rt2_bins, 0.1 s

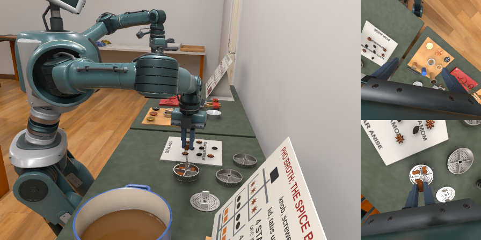R 414 -232 119, 1 0 -100, 83 -56 1, 14. L 424 240 310, 0 0 -100, 0 100 0, 110. Base. Camera 100 -1020 531, 32 88 -36, 95 -32 4

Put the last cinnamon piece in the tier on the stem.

0 128 122 117 128 128 128 231 128 128 128 128 128 128 0 128 128 128
